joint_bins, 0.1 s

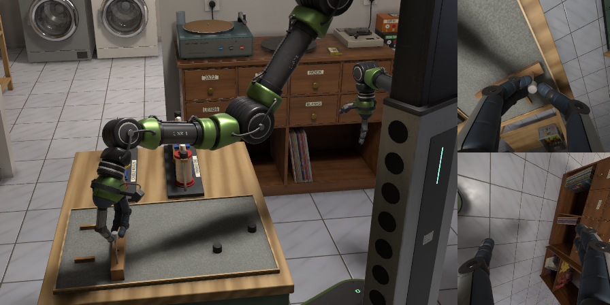R joints 15 -19 111 0 -102 0, 384 -302 820, 50 -14 -86, 83 -22 51, 126, tips 0 -75 146, 12 74 147, -12 74 147. L joints 83 30 73 -23 -70 -144, 118 844 950, 0 0 -100, -46 89 0, 11, tips 0 15 145, 12 -11 147, -12 -15 146. Torso joints 694. Base. Camera -963 1337 1717, 71 -55 -44, -62 -79 -1

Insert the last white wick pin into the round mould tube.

128 128 128 128 128 128 255 128 128 128 128 128 128 128 128 128 128 128 128 128 128 128 7 128 127 128 128 129 128 128 129 128 128 128 128 128
